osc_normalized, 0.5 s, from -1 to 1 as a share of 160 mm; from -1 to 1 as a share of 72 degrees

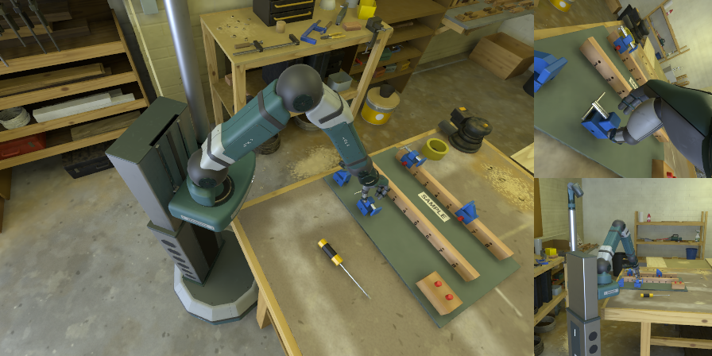R 579 242 95, 16 -17 -97, 74 67 0, 42, tips 15 18 124, 21 75 125, 4 75 125. Base. Camera 345 -388 915, -16 56 -81, 94 34 5

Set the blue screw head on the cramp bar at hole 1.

[0.001, 0.000, -0.121, 0.000, 0.000, 0.000, 0.11, 0.000, 0.000, 0.000, 0.000, 0.000, 0.000, 0.000, 0.000, 0.000, 0.000, 0.000, 0.000]
